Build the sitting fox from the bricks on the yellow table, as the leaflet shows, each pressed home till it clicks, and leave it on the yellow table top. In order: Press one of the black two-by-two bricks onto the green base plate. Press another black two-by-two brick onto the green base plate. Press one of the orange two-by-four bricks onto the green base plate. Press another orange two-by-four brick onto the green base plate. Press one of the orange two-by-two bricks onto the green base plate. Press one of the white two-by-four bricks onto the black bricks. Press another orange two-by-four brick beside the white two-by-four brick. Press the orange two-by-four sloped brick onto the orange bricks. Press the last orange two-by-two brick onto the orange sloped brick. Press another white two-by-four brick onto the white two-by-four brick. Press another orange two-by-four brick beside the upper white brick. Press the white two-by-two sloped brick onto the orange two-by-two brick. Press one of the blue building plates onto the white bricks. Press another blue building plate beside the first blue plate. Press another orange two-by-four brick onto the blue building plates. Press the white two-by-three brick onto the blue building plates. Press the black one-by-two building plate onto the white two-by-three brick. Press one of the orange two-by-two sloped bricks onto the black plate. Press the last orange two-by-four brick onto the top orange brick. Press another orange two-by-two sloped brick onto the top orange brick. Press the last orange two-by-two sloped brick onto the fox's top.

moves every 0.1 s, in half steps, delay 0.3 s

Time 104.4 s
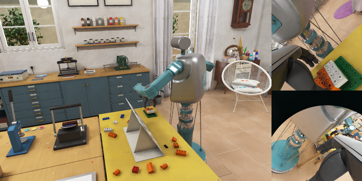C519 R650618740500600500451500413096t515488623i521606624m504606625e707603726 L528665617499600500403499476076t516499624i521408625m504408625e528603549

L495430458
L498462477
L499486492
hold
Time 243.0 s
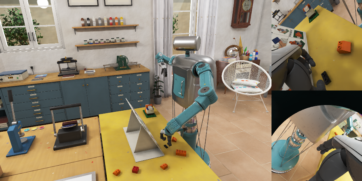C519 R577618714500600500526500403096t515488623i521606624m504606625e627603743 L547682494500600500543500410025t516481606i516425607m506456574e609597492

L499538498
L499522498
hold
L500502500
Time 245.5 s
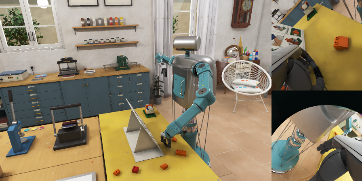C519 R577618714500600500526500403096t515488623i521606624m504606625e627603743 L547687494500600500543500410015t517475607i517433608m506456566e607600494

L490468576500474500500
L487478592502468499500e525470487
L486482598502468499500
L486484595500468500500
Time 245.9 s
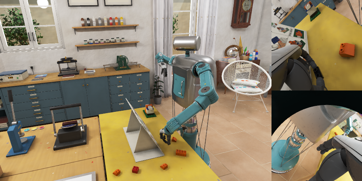C519 R577618714500600500526500403096t515488623i521606624m504606625e627603743 L546682501500600500550500414016t518475607i517433608m506456563e613594490

L489486591500468500500
L488486587501470502500
L488486577503474500500
L489488571502478499500
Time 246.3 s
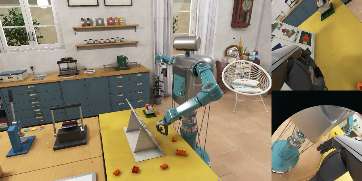C519 R577618714500600500526500403096t515488623i521606624m504606625e627603743 L542678523500600499571499430016t518475607i517433608m506455563e614589489

L492488572502476499500e489526508
L488488584500472500500e491548511
L486486591501466502500
L480482597501464502500
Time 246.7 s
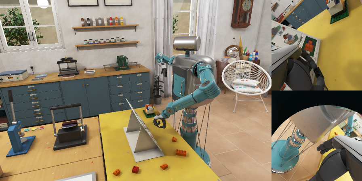C519 R577618714500600500526500403096t515488623i521606624m504606625e627603743 L540675537501600500580500441016t518475607i517433608m506455563e609589490

L481482599501464502500
L484482599501466502500
L486482598501466502500e430552557
L484482599500466500500e424548569
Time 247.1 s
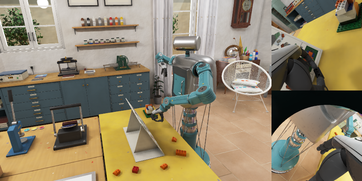C519 R577618714500600500526500403096t515488623i521606624m504606625e627603743 L537672557501600501592500461016t518475607i517433608m506455563e602601496

L485484601500466500500e421548583
L485484601500466500500e424546593
L486484598500466500500t498495498e429544601
L485484596500468500500e435536609
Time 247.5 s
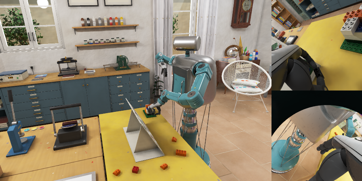C519 R577618714500600500526500403096t515488623i521606624m504606625e628603743 L534668578500600502599500484016t518475607i517433608m506455563e587611509

L489490591500470500500e443520606
L490498573498476501500e457510589
L493506549498484501500
L497506524
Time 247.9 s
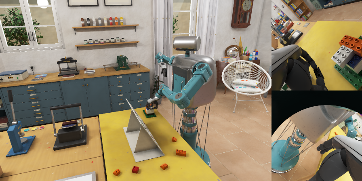C519 R577618714500600500526500403096t515488623i521606624m504606625e627603743 L531665598500600502600500508016t517475607i517433608m506455563e573618531

L500502507500498500500
hold
hold
L502500499511500502500
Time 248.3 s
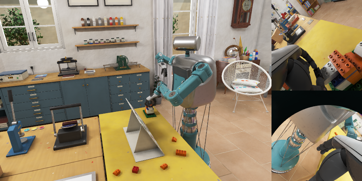C519 R577618714500600500526500403096t515488623i521606624m504606625e627603743 L530666607500600502598500519016t517475607i517433608m506455563e570620539

L500500497522500507500
L501502494527500508500
L499500496527500508500
L500500497527500508500
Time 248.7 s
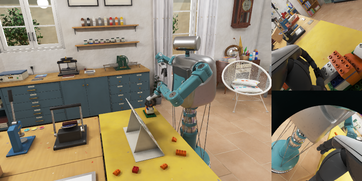C519 R577618714500600500526500403096t515488623i521606624m504606625e627603743 L530666607498600509598501519016t517475607i517433608m506455563e573621536

L500502497527500508500
L500502497526498506500e532506465
L500502497525498504500
L500502497515500504500
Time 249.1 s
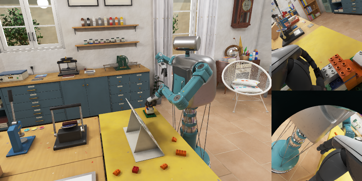C519 R577618714500600500526500403096t515488623i521606624m504606625e627603743 L530666607492596528598502519016t517475607i517433608m506455563e580624528

L502504499
hold
hold
hold
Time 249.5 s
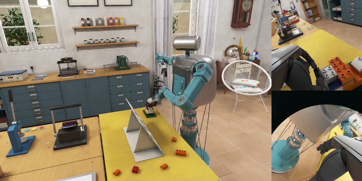C519 R577618714500600500526500403096t515488623i521606624m504606625e628603743 L530666607490592539598502520016t517475607i517433608m506455563e584624524

L500502500503500500500
L501504502
L498506501t501495498
L498506501
L500506500
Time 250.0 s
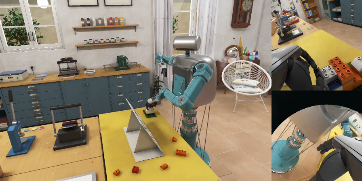C519 R577618714500600500526500403096t515488623i521606624m504606625e628603743 L530667607490591540598502520016t517475607i517433608m506455563e584625524

L500506500
L500508500
hold
hold
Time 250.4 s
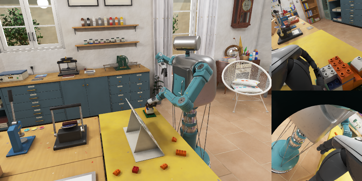C519 R577618714500600500526500403096t515488623i521606624m504606625e628603743 L530667608489591540598503520016t517475607i517433608m506455563e585625524

hold
L500494500
L500488500
L498488501
L498496501
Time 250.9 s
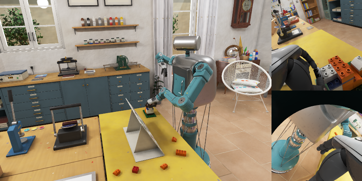C519 R577618714500600500526500403096t515488623i521606624m504606625e628603743 L530667608490591540598502520016t517475607i517433608m506455563e585625524

hold
L500500500
hold
hold
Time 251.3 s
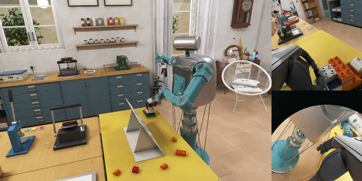C519 R577618714500600500526500403096t515488623i521606624m504606625e628603743 L530666608490591540598502520016t517475607i517433608m506455563e584625524

hold
L502500499496502501500
L500500497491502501500
L499498498493502500500
L497500500
L497502500
L500504500
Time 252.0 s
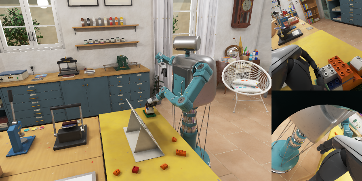C519 R577618714500600500526500403096t515488623i521606624m504606625e628603743 L530666607490592537598504519016t518475607i517433608m506455563e583624525

hold
hold
hold
L500504500t500491496i502510495
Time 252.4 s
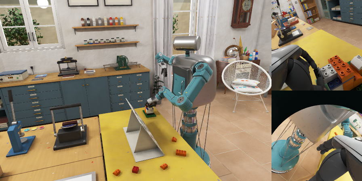C519 R577618714500600500526500403096t515488623i521606624m504606625e628603743 L529667607490593536598503518016t518475607i517433608m506455563e583624525

L498508501t500490496i502511495
L500508503t500489496i502512495
L500508500
L500510500
L500514500
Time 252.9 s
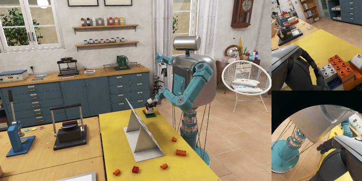C519 R577618714500600500526500403096t515488623i521606624m504606625e628603743 L529668607490593536598504518016t518475607i517433608m506455563e583625525

hold
hold
hold
L502504499
